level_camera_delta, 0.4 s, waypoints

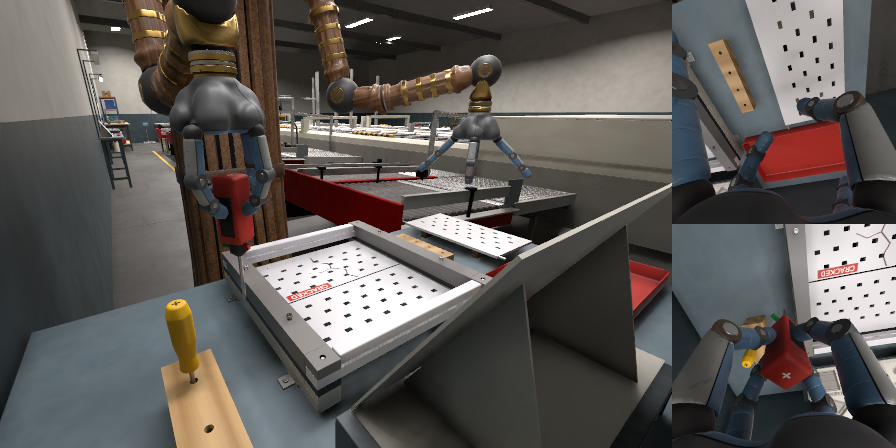R -163 134 474, 2 100 0, 94 -1 -35, 35, tips 0 -28 178, 30 -2 178, 2 27 178, -24 -2 178. L 401 181 934, 0 100 0, 44 0 90, 54, tips 0 37 179, 144 0 159, 0 -37 179, -146 0 158. Base. Camera 420, 0 33 94, 100 0 0

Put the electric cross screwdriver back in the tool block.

R528498387499448499485t502521489i468502481m498467480r532503480 L500500500500500500499i503500497m500500500r500500500 B500500500
